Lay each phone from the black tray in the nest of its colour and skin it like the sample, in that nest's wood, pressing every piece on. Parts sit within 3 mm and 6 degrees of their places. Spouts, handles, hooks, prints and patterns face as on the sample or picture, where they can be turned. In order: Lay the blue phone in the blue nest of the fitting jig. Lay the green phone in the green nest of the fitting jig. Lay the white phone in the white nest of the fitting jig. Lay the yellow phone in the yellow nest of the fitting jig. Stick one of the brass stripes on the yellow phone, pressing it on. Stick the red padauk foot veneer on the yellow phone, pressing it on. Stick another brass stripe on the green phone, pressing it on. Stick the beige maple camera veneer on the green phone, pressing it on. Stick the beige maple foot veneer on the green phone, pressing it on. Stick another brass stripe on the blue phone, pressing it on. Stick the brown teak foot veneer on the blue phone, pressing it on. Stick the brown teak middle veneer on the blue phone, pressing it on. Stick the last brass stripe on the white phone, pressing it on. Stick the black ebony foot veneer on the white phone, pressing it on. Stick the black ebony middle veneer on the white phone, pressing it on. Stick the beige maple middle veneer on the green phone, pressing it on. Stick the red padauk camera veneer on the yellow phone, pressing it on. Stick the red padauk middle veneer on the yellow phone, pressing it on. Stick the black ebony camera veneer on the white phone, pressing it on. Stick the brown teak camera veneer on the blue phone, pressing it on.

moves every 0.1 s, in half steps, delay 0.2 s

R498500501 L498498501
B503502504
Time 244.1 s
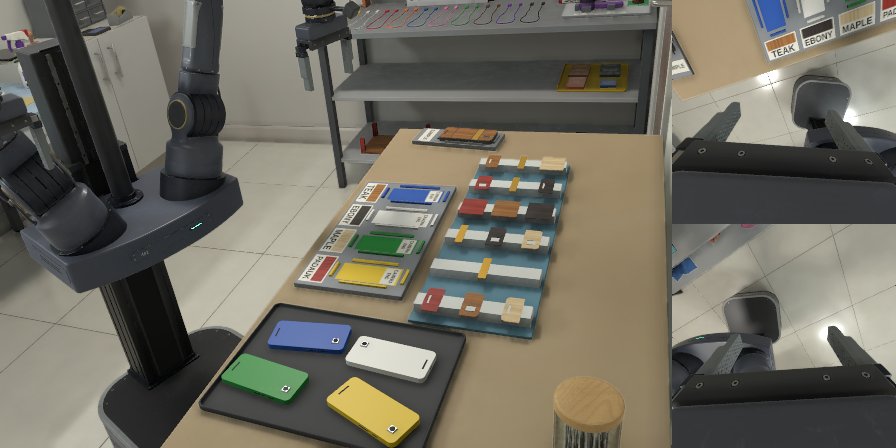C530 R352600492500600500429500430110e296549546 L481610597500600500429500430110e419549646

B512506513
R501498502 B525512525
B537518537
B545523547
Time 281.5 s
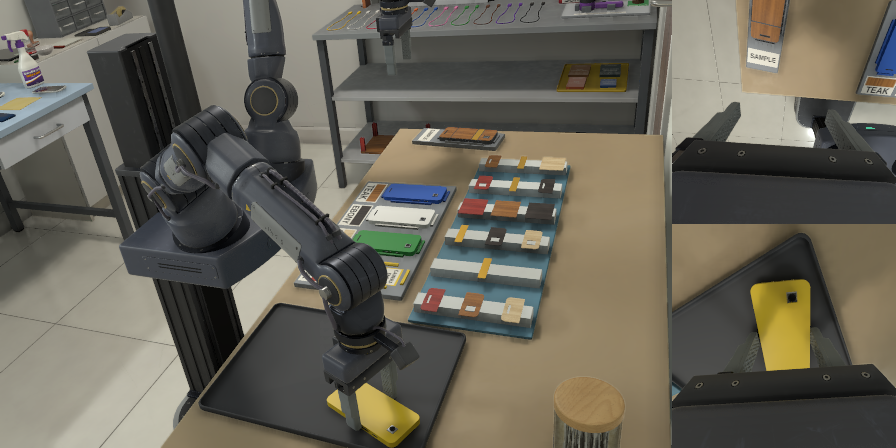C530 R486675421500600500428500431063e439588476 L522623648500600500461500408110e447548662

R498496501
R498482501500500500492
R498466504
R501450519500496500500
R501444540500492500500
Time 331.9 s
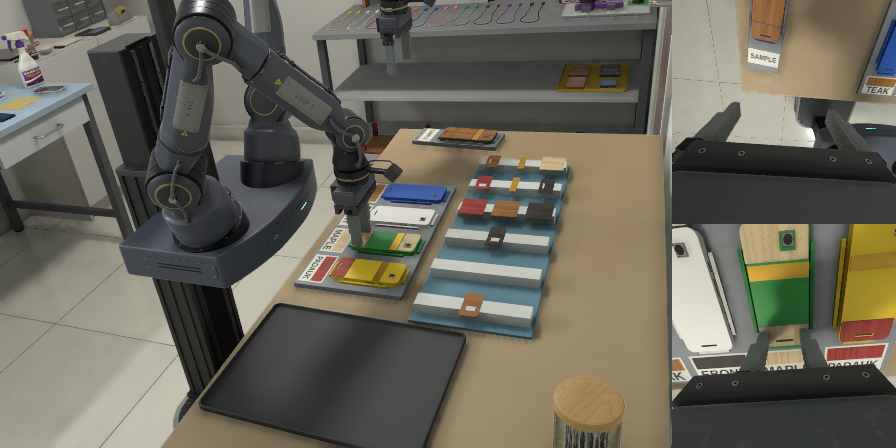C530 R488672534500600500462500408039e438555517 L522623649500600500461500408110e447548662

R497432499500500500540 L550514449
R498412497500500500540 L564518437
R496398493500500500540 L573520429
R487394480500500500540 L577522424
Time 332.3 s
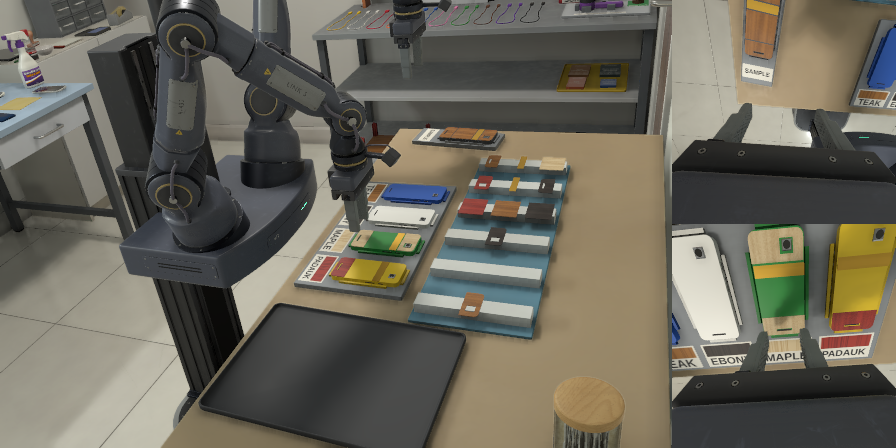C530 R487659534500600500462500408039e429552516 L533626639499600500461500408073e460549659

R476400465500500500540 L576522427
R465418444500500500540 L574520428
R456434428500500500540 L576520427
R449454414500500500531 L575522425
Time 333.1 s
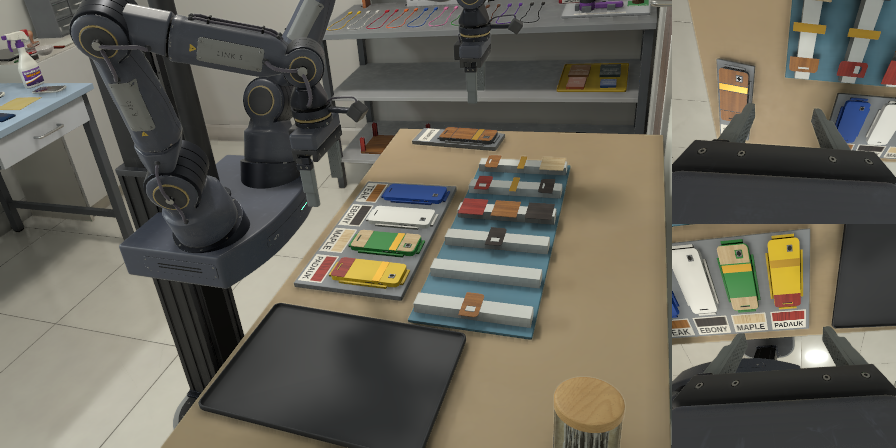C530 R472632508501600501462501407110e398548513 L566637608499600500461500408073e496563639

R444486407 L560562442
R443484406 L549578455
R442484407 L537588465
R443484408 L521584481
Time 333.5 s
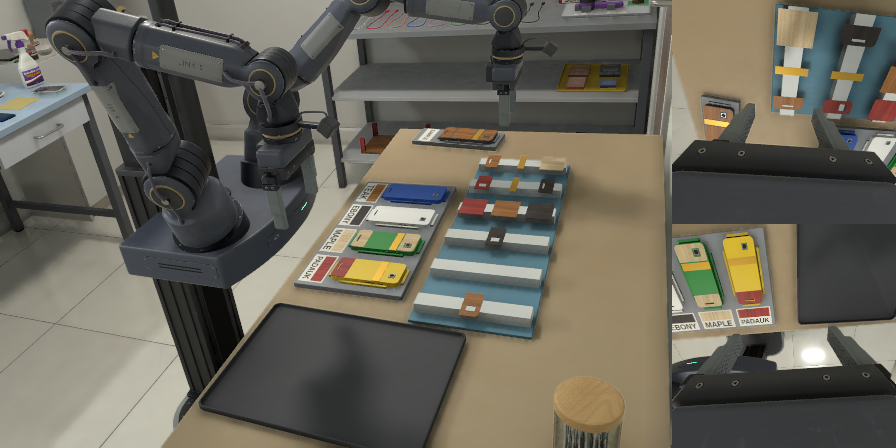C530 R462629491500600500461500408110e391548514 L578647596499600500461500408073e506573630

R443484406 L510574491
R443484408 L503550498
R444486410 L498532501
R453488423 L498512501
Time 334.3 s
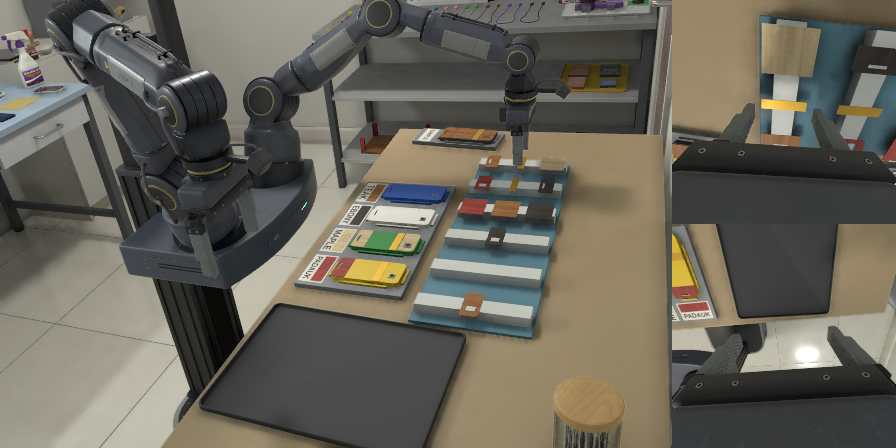C530 R441624454500600500461501408110e392549514 L582667592500600500461500408073e514585624

hold
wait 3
R499498503
R501500504
hold
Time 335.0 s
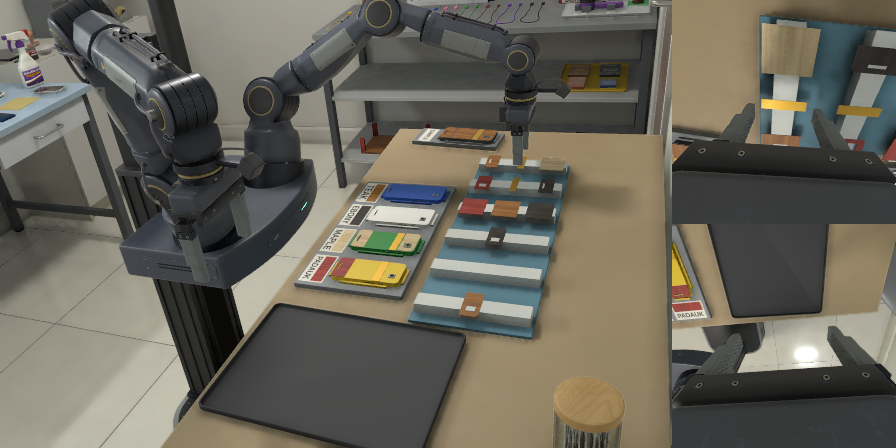C530 R440623453500600500461500408110e392549513 L582667592500600500461500408073e514585624

hold
hold
L501508502
L503518501
L503522501
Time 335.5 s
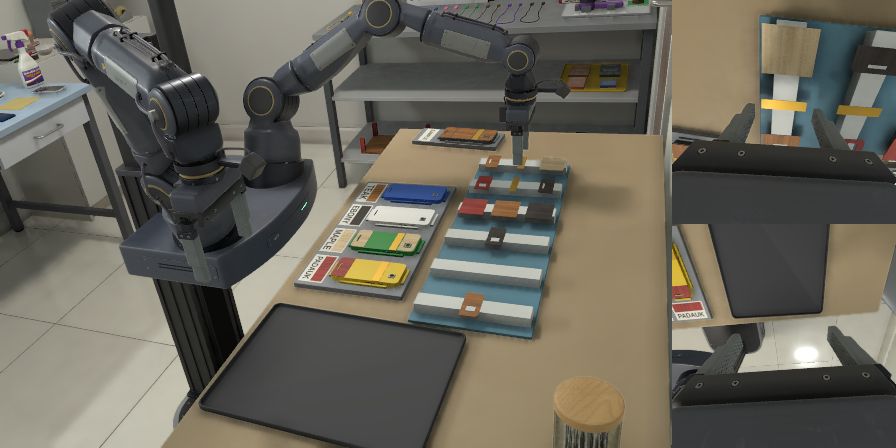C530 R440623453500600500461500408110e392549513 L582667592500600500461500408073e514585624

L500516500
R498498501 L498508501
L498504501500500500488
L498504501
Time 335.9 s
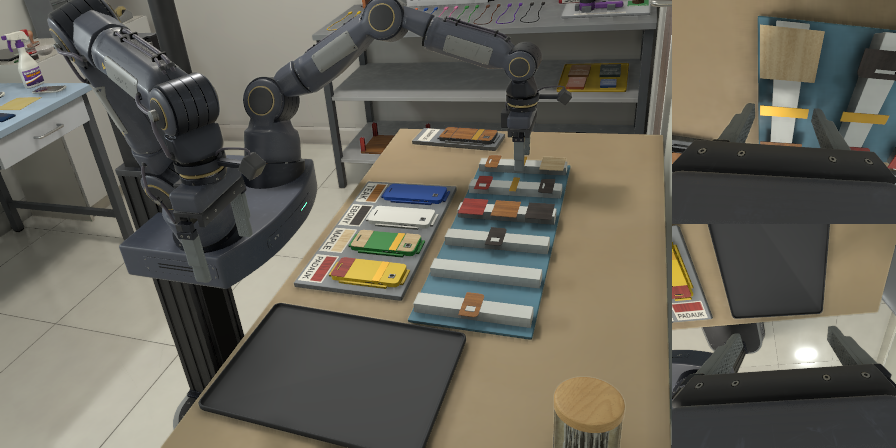C530 R440623453500600500461500408110e392549513 L583671592500600500461500408073e515588624

hold
hold
L498500501
L498500501500500500497
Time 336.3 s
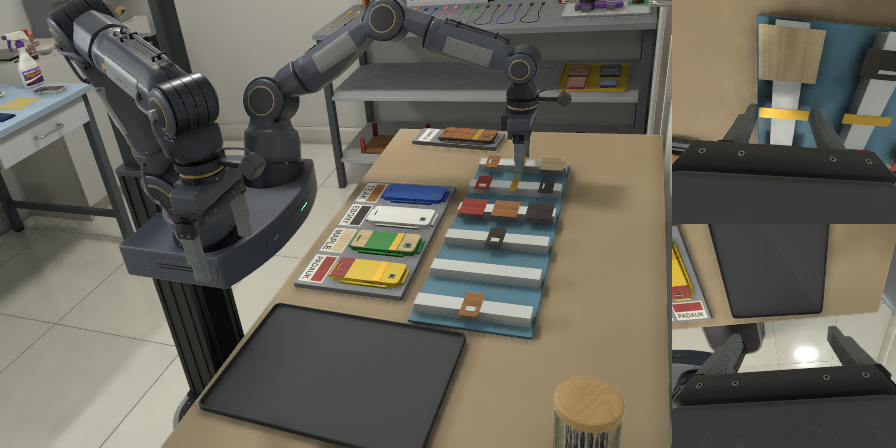C530 R440623453500600500461500408110e392549513 L583672592500600500461500408062e516588624

hold
hold
L498500501
hold
L498498501
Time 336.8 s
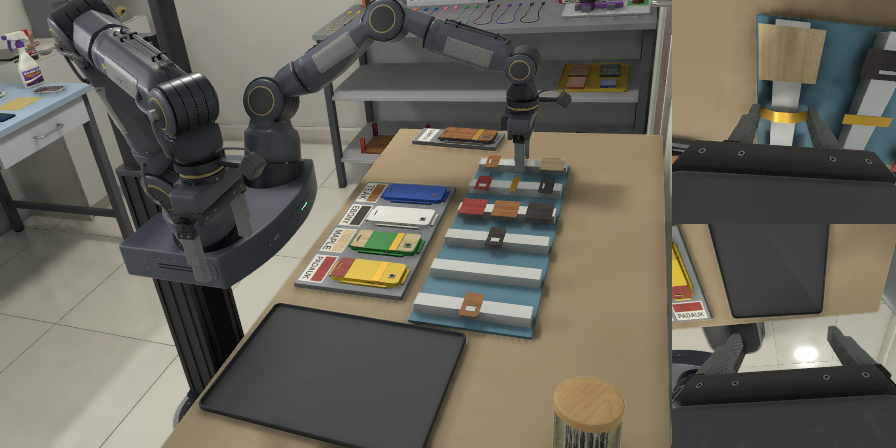C530 R440623453500600500461500408110e392549513 L583672592500600500461500408058e516588624

L498490501499500498503
L496480501
L483470497500500500500
L467464491
L436468480500500500497
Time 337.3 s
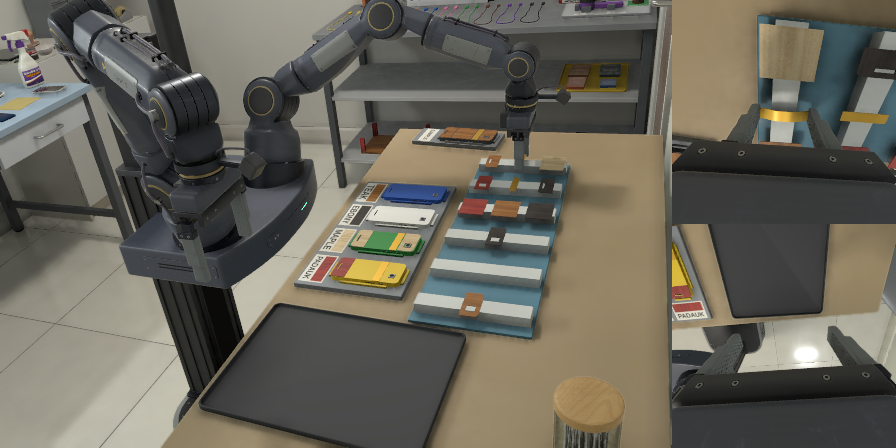C530 R440623453500600500461500408110e392549513 L582669592500600500461500408062e514585624

L410478474
L395490470
L389496469
L389498469
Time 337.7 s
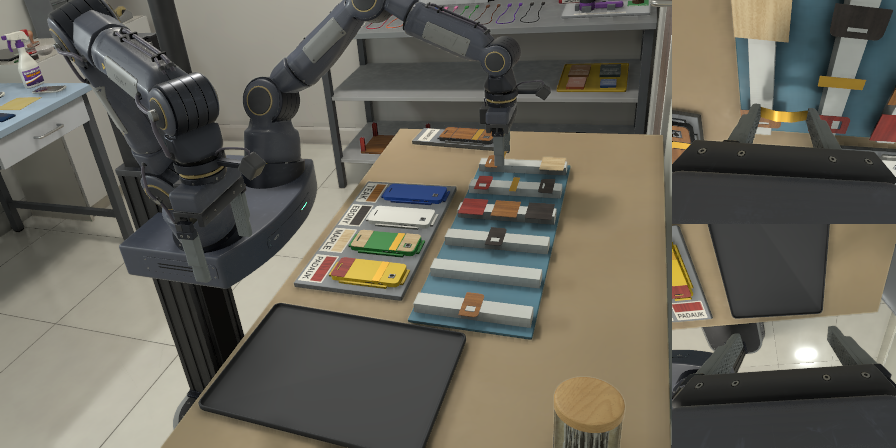C530 R440623453500600500461500408110e392549513 L565665586500600500461500408059e505573626

L388498467
L390500466
L392504469501500502503
L404510473
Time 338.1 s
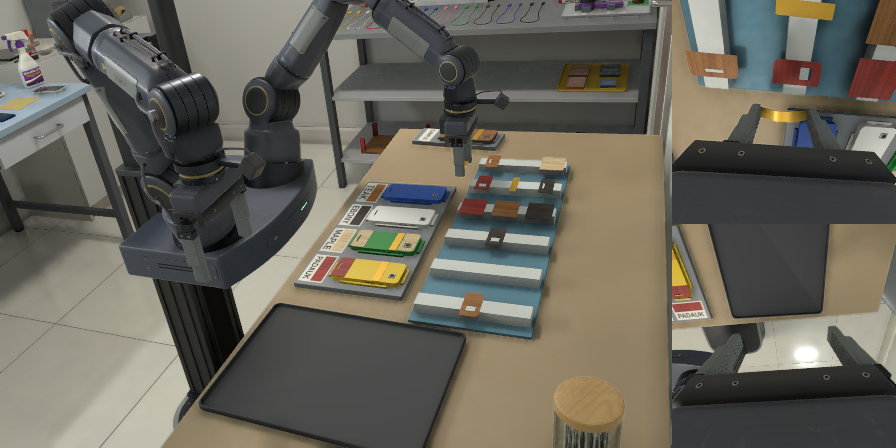C530 R440623453500600500461500408110e392549513 L542665579500600500461500408059e495563626

L422516478e484488494
L451520488
L478520496
L492512498498500501497
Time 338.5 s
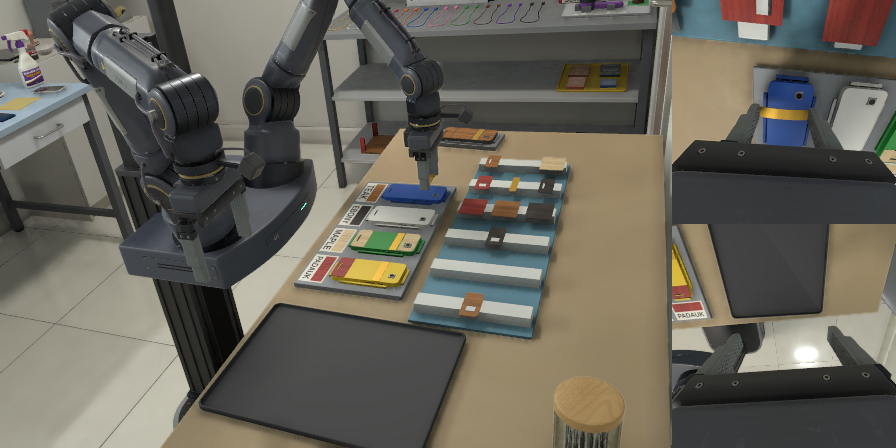C530 R440623453500600500461500408110e393549513 L526668574500600501461501408062e491560624

hold
L498498501500500500508
hold
hold
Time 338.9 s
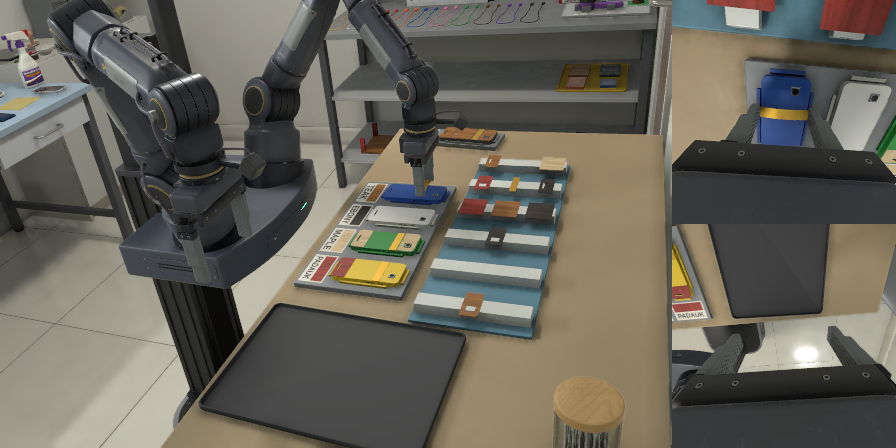C530 R440623453500600500461500408110e393549513 L525669574500600500461500408062e491560623

hold
hold
L499506503
L499512503
L499514503
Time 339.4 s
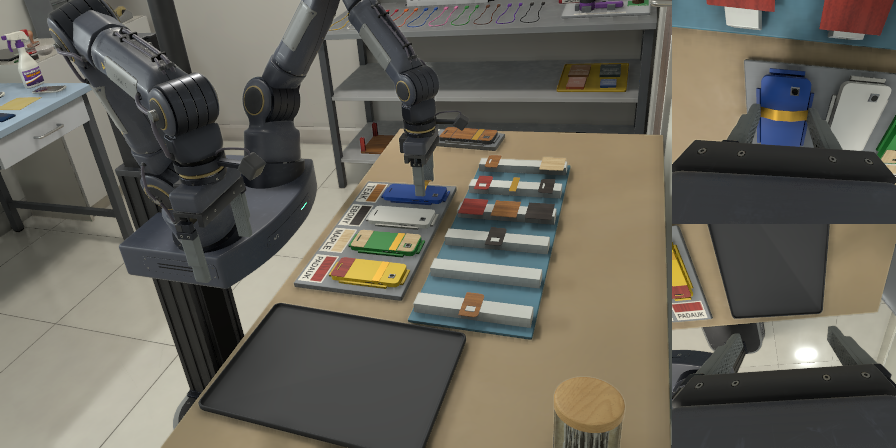C530 R440623453500600500461500408110e393549513 L525669574500600500461500408060e491560623

L500510500499500498500
L498506501
L498502501500500500507
hold
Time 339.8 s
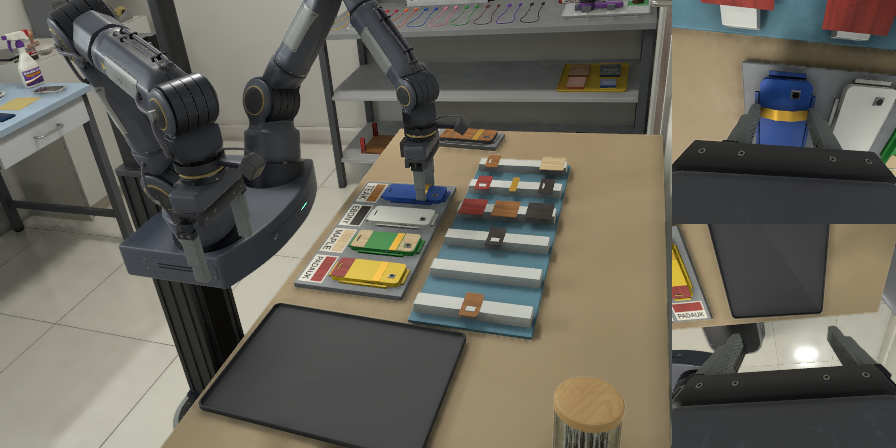C530 R440623453500600500461500408110e393549513 L525672574500600500461500408060e492561622

L499502503
hold
L499498503
L498488501
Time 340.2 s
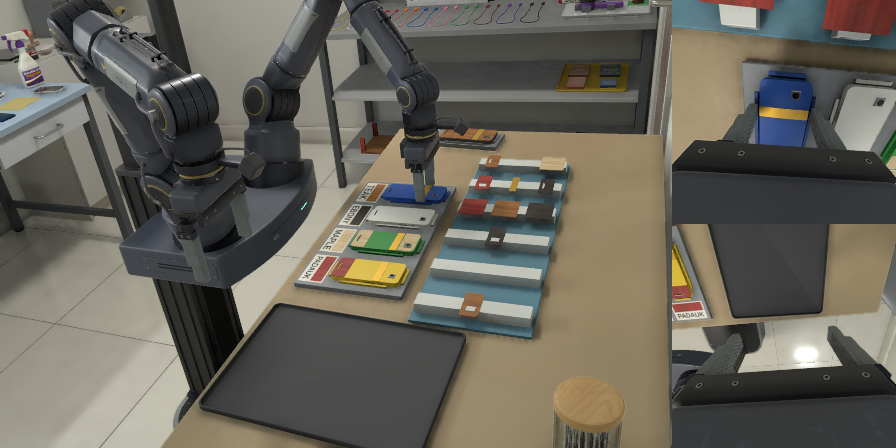C530 R440623453500600500461500408110e393549513 L525673574500600500461500408067e492561622

L498482501499500498460
L498486501500500500460
L498494501500500500460
L500498500500500500460
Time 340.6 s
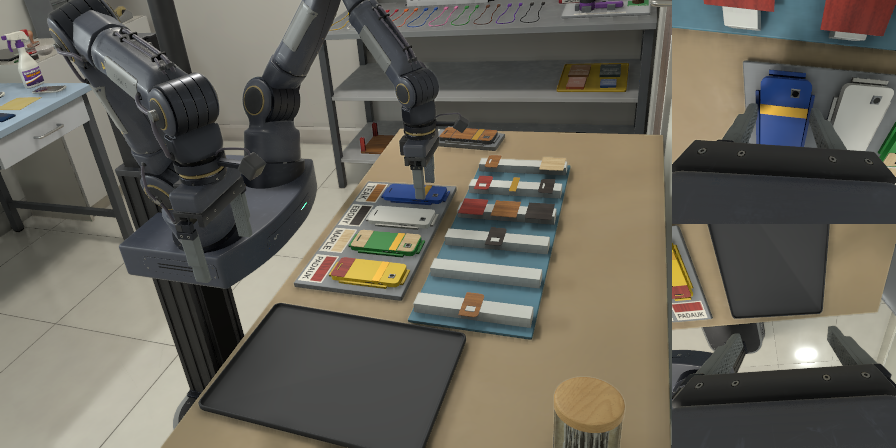C530 R440623453500600500461500408110e393549513 L525670574500600500461500408066e491560623

L499498503500500500467
hold
hold
hold
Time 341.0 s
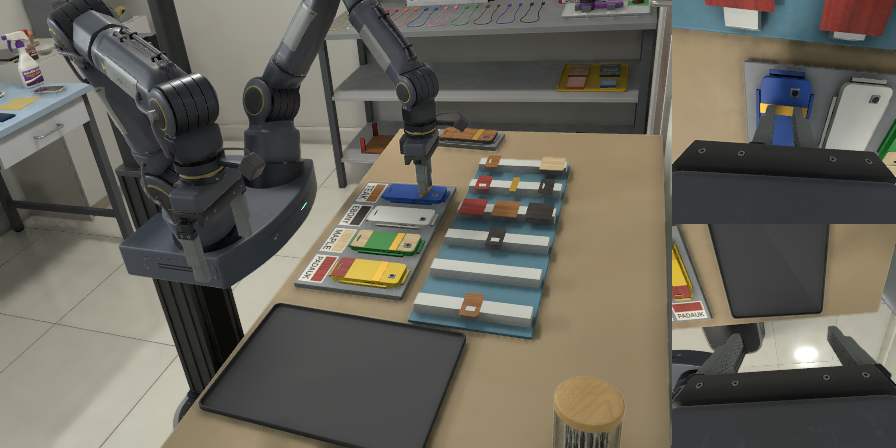C530 R440623453500600500461500408110e393549513 L525670574500600500461500408014e491560623

L498500501
L498506501
L498512501
L499510503
L499506503
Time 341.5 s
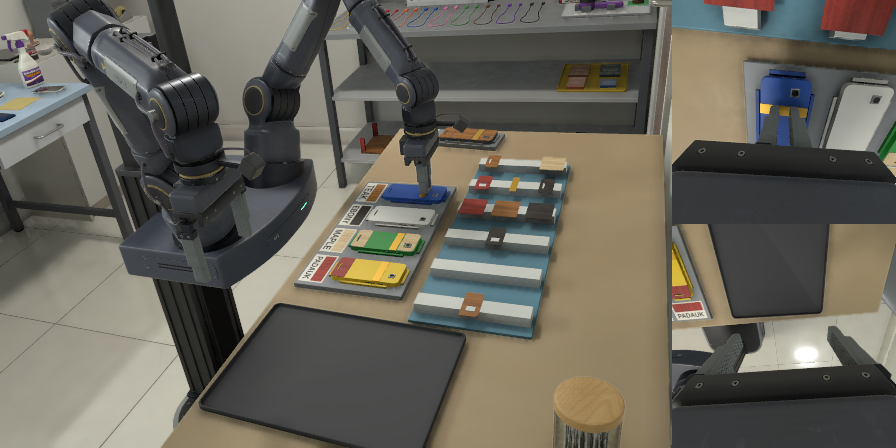C530 R440623453500600500461500408110e393549513 L525671574500600500461500408013e492561622

hold
L498504501
L498508501
hold
L499510503
hold
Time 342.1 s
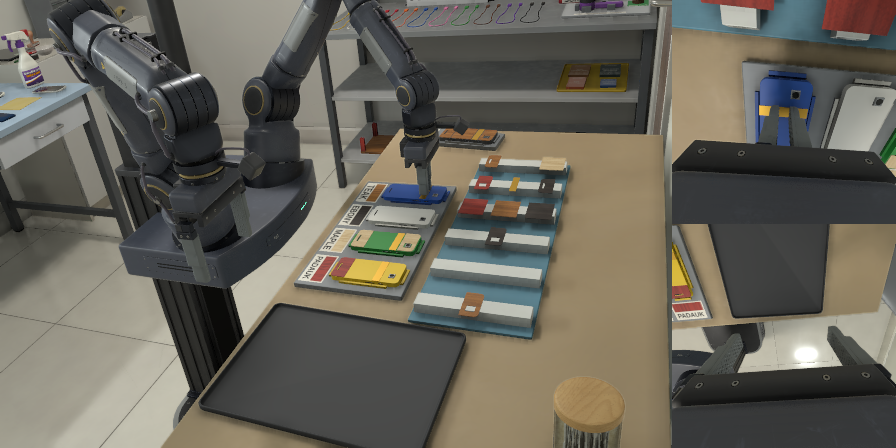C530 R440623453500600500461500408110e393549513 L525672574500600500461500408012e492561622

hold
L499496503
L502482503
L514464510
L531452520499500498540
L557460538497500499540
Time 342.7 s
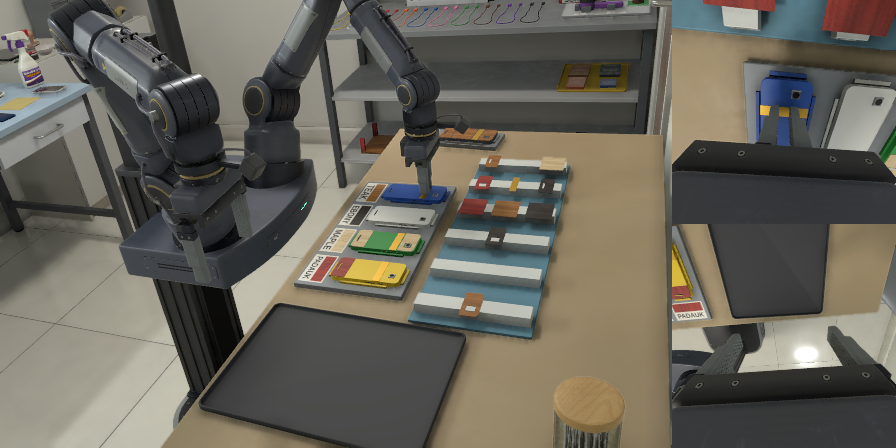C530 R440624453500600500461500408110e393549513 L526670574500600501461500408013e491560624

L581478552500500500540
L592492558500500500540
L594498557500500500540
L592500558
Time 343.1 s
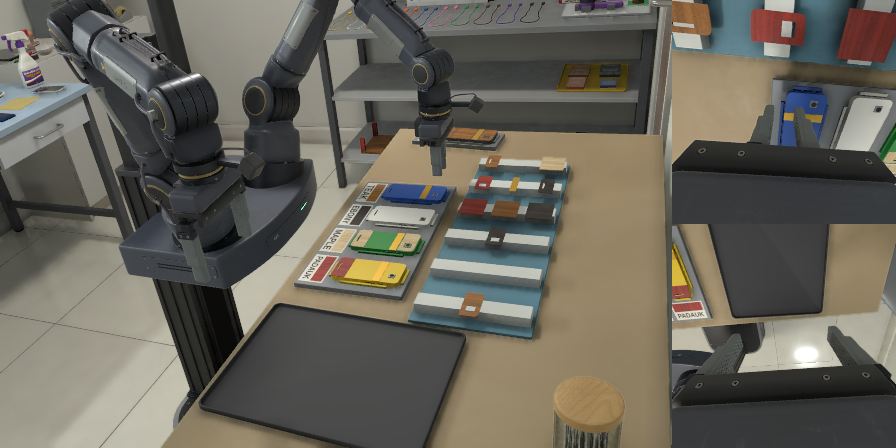C530 R440623453500600500461500408110e393549513 L539663582500600500461500408040e494562629

L590502558
L581506552
L567510542
L543514529
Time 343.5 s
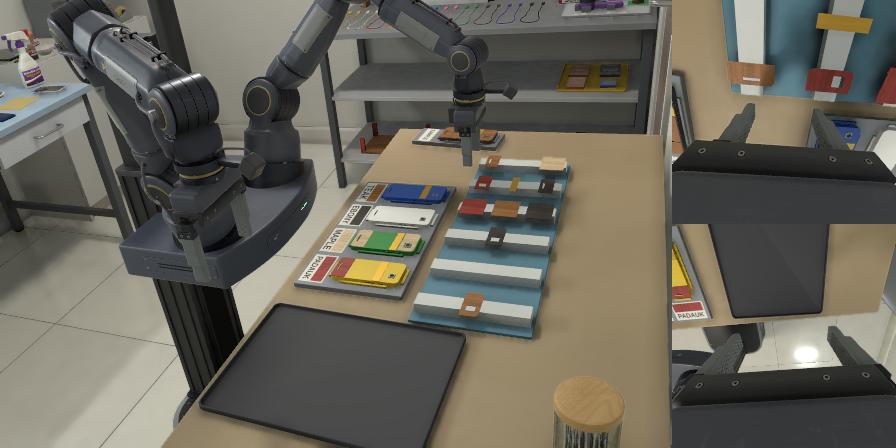C530 R440623453500600500461500408110e392549513 L559663594500600500461500408072e502568632

L522514514
L508508504
hold
hold
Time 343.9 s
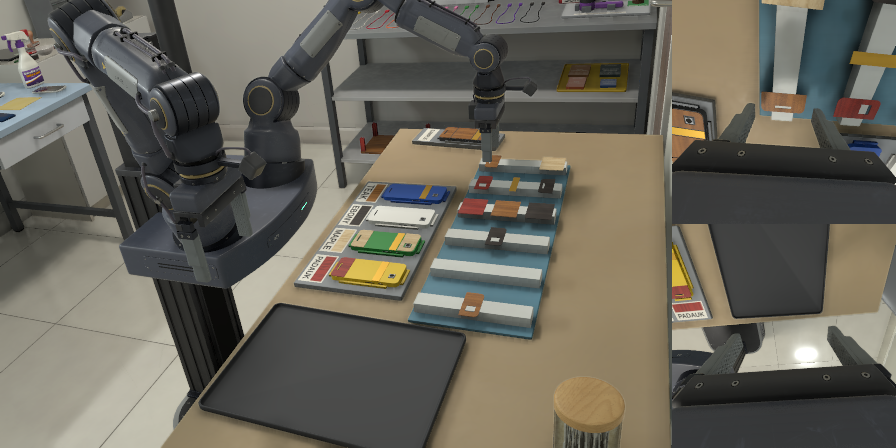C530 R440623453500600500461500408110e392549513 L567666599500600500461500408072e505572632

L497500502
L498502501
L500510500
L502518499
L500520500
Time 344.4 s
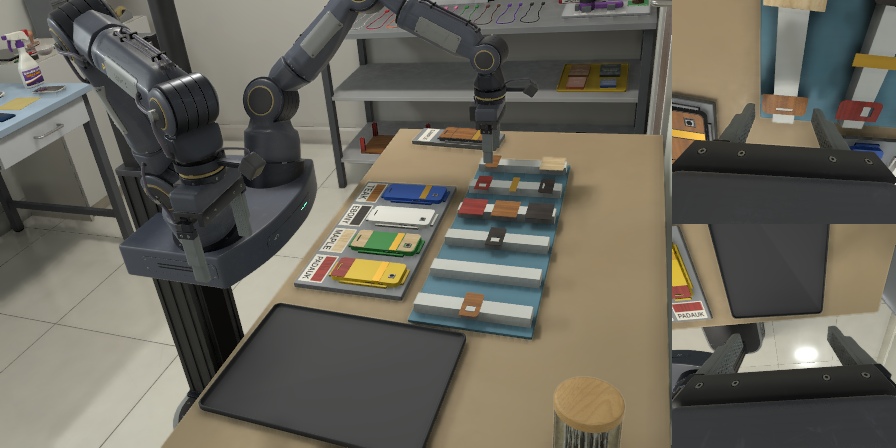C530 R440623453500600500461500408110e392549513 L567667599500600500461500408072e506573632

L498516501
L498512501
L498506501
hold
